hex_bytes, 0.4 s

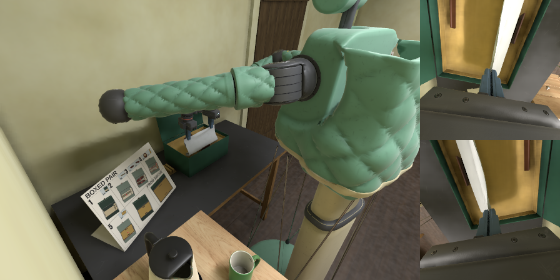R 15 694 1271, 0 100 0, -72 0 69, 2. L -120 696 1130, 0 100 0, 72 0 -69, 2. Base. Camera 1707, 1 53 85, 100 -1 0

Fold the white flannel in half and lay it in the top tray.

7FFA3CA0B800800800FD28035BAA0D800800800FC5800800800
